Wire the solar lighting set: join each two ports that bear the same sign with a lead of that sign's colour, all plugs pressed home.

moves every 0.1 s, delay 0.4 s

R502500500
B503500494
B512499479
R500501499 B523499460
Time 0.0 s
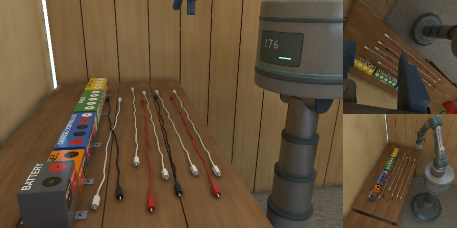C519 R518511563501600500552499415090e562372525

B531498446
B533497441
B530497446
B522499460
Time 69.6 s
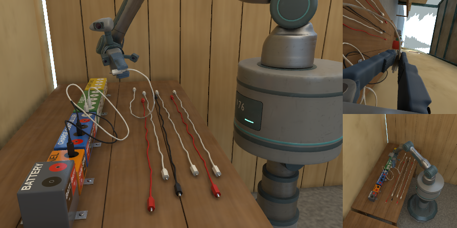C519 R463547480531510405485402485011e499469518

R477493543484525481500
R476495544483524481500
R474497544482524482500
R473501543482524482500
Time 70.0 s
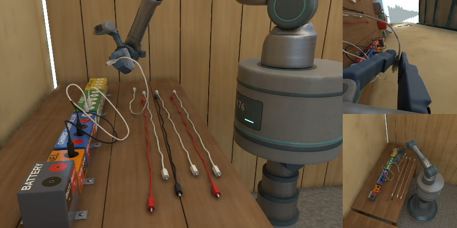C519 R453542497494488401458410514011e505473533

R472506542482524482500
R471511541481524481500
R471520538481524481500
R472528532481523482500
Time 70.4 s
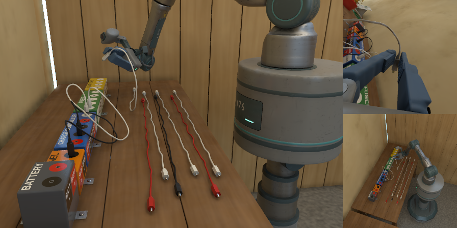C519 R443539515456472414447431550011e510476542

R477539524480523482500
R482546515481522482500
R489545508484519484500
R495537502488514487500
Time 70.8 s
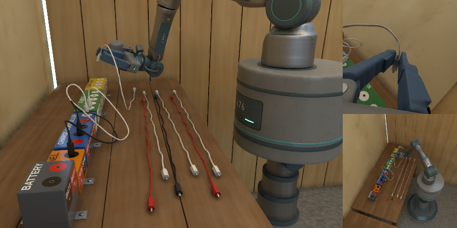C519 R431543533424469442454462580011e511479545

R499522500493508492500
R500508498
hold
hold
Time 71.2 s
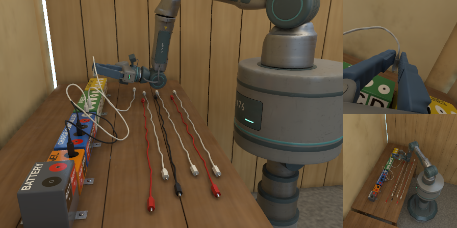C519 R423560541406478475476494597011e507484541

R501500499
hold
R501500498
hold
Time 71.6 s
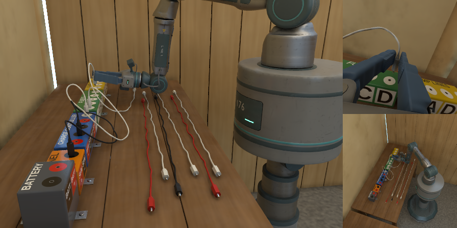C519 R422566541403484483483502598011e505485539

R501500498
hold
hold
R502507498
R502514498
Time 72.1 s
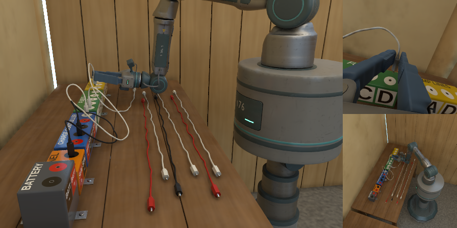C519 R422566541403484483482502598011e505485538

R502516498
R501512499
R501510499
R501509500
R502509500
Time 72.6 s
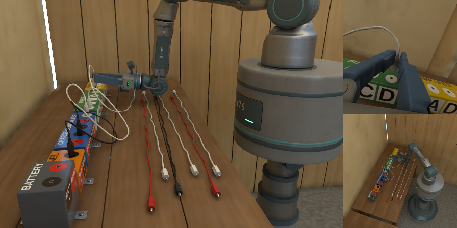C519 R422568540403484483482502598011e505488538

R502512501500501498500
R502514501
R502516500501500497500
hold
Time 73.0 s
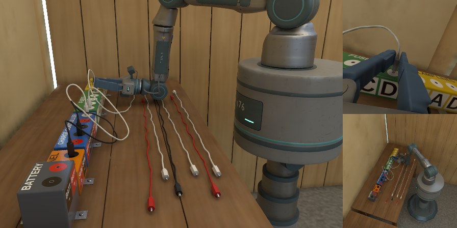C519 R422572540403483483482502598011e504492539

hold
R501508500
R501504499500501498510
R501503499500501499509
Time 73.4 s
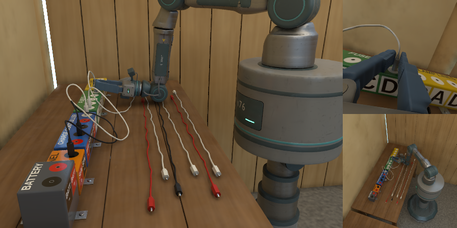C519 R423574540403483483482502598011e504494539

hold
hold
R504498499
R513498502501500496500
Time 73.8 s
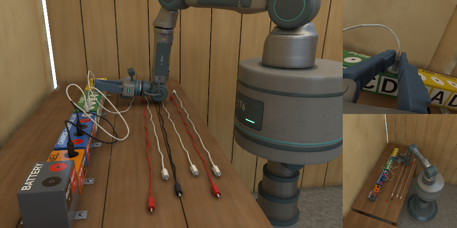C519 R422574540403485483483502598013e504494539

R525497505503499492497
R537494508509494490500
R543492510516487489500
R545488517522482488500
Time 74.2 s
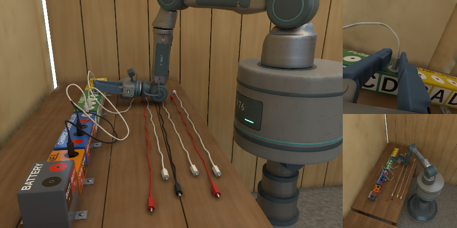C519 R422575540403485484483502599020e504493539

R544484524525479487500
R538482532527478487500
R531482539528479487500
R522484546529480487500
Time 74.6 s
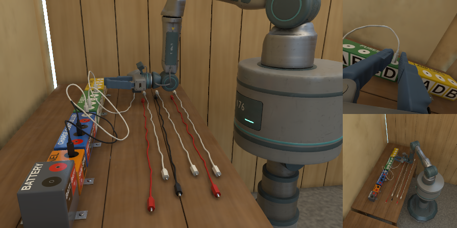C519 R435573543403499475476493597017e512481547

R516487550529480486500
R511493553530480486500
R508500555530481487500
R504510555529482487500
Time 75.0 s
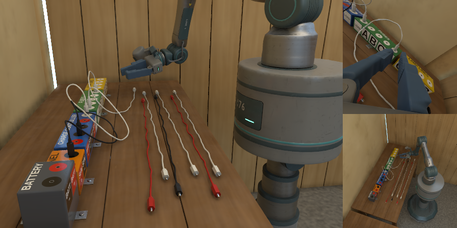C519 R450566555416528454447468578017e529462555

R502518554529482486500
R501529550529482486500
R501536543528482486500
R502539531524485488500
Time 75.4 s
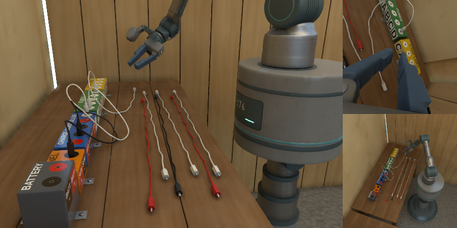C519 R455563576438561451422454543017e535455555

R501534518519488491500
R501521508511493495500
R501509501
R501501500
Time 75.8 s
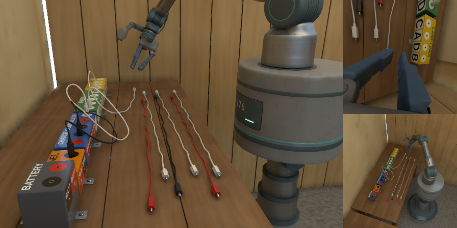C519 R456573597463587467408462503017e529464556

hold
R500502497
R499511485
R497521474
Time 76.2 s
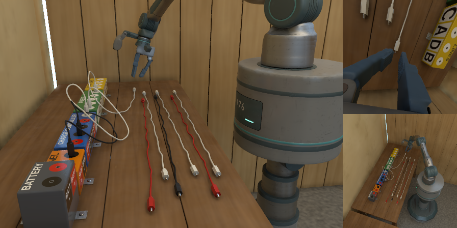C519 R456582602474594479405471486017e525470555

R497526473
R498525480
R501521490
R502516497
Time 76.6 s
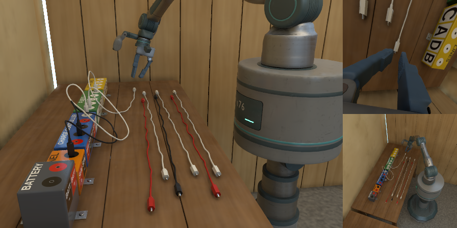C519 R456584600474594479405471486017e524469554

R503513499
R503510500500500500483
R503508500
R502506500
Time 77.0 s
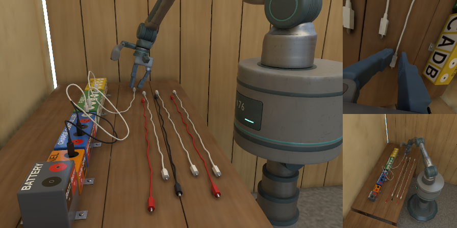C519 R454594592474594480405471486017e521471552

hold
hold
hold
hold
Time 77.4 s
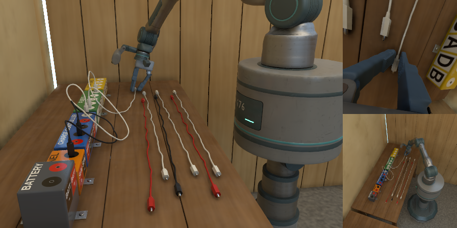C519 R455597591474594480405471486011e521474553

R501498499
R500488499499501500500
R498473498492505503500
R497460496485510507500
R495452495477515511500
R490449494473517514500
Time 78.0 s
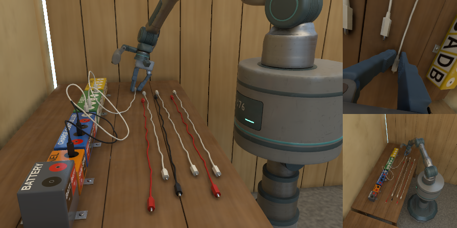C519 R455597592474594479405471486011e521474553

R484448493471517515500
R479449492471517515500
R474452491470517515500
R469455491470518515500
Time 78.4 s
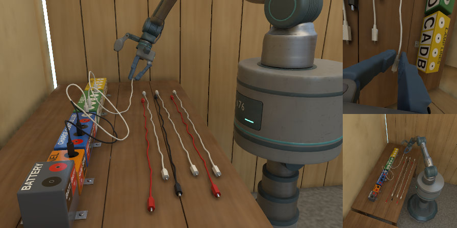C519 R453580590460584464409461510011e526468555

R463462490470517516500
R459469489470517516500
R456483489470517515500
R456498490470517515500
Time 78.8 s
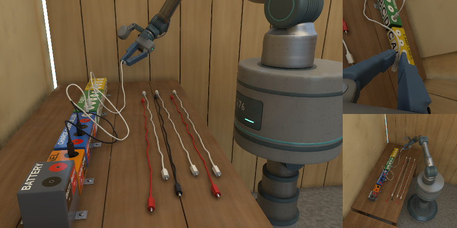C519 R443560587435556449424456548011e531467559

R464519493470517515500
R476534496470517514500
R488538499475515512500
R496532500481511509500
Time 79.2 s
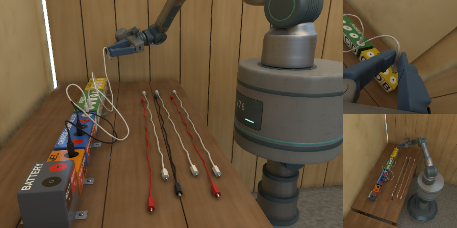C519 R426550583415520451447470580011e527474559

R500520499489506505500
hold
R501500499500501501500
hold
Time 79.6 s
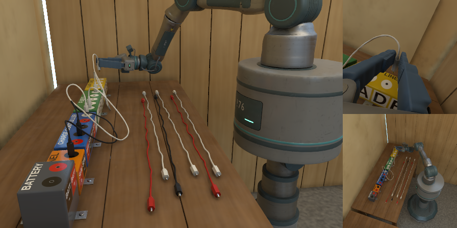C519 R417562582406489469469496595011e520495558

hold
R501508499
R501515499
R501516499
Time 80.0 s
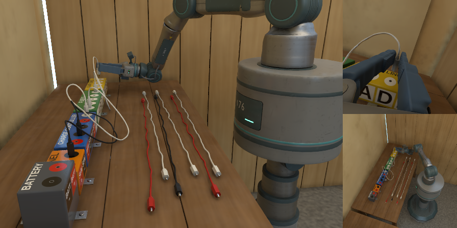C519 R417565582405484473473501596011e518502557

R501511499
R501509499
R501509500
R502509500500500499500
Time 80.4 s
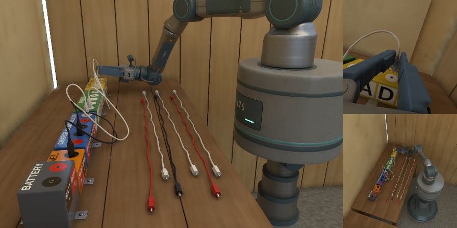C519 R416569582405484473473502596011e518505557

R502513500
R502516500501500498500
R501515500501500497500
R502512500
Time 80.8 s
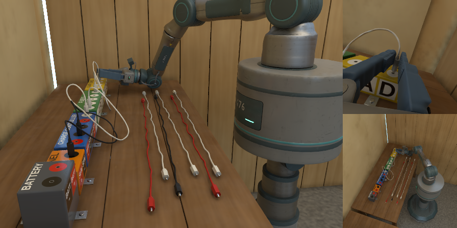C519 R416572582405483473472502596011e518509556

hold
hold
hold
hold
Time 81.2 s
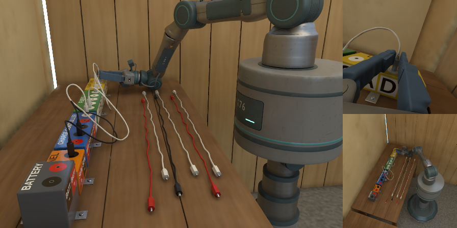C519 R417574582405484473472502596011e519512557

hold
hold
R501507500500501499500
R501504499500501500510
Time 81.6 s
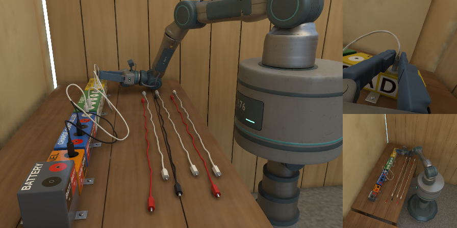C519 R417574582405484472472502596011e519512557

R501503499501501500509
hold
hold
R504498499500500499500
R513497503501500496500
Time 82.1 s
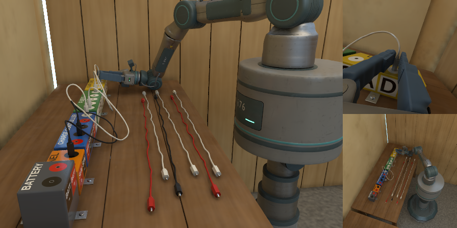C519 R417575582405484473473502596017e519511557

R524496507503499492497
R534495508510495490500
R538495506517490489500
R542492503524486488500
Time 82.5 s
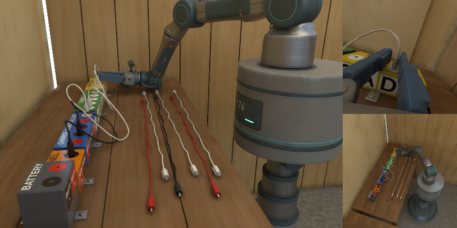C519 R417575582405485473473502596020e518510557

R545488499527484487500
R546485493528482487500
R544484488528482486500
R541484482528481486500
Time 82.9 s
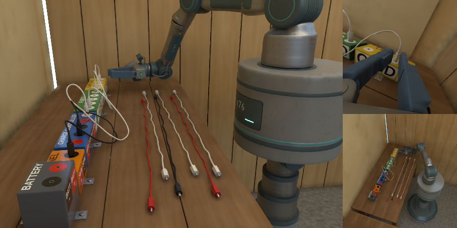C519 R430573585406503465465490593017e525497562

R539486476528481486500
R536491470528481486500
R533497467528481485500
R530508465528481485500
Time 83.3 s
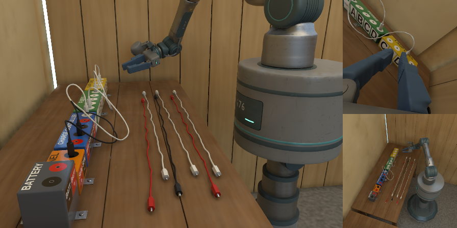C519 R448567582420536452441465573017e533475563

R527518466527480486500
R523530469527480486500
R519536475526481486500
R514537483522484489500
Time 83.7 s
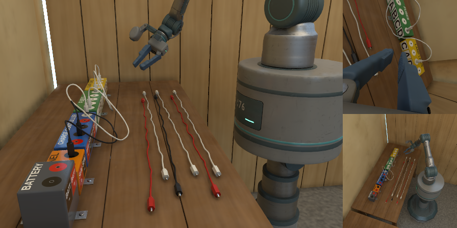C519 R462564570442567455419457539017e537450553

R509531491517487492500
R505519497510493495500
hold
R501501499501500500500
